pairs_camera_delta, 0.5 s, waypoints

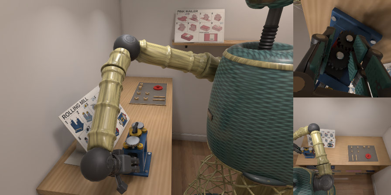R -60 267 660, 32 37 87, -94 21 26, 32. Base. Camera 624, -1 -90 -44

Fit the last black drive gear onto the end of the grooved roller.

position x=+0 y=+0 z=+0 rotation rx=+0.2 ry=+0.0 rz=-0.1 grip=+15 | base forward=+0 left=+0 turn_left=+0.0
